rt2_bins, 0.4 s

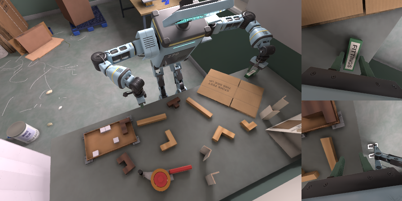R 373 -422 902, 0 -1 -100, -100 0 0, 44. L 396 552 836, 0 0 -100, -98 -21 0, 46. Base. Camera 919 -500 1731, -54 15 -82, 36 93 -6

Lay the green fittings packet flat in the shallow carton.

0 128 128 128 128 128 128 152 128 127 125 128 128 128 149 128 128 128
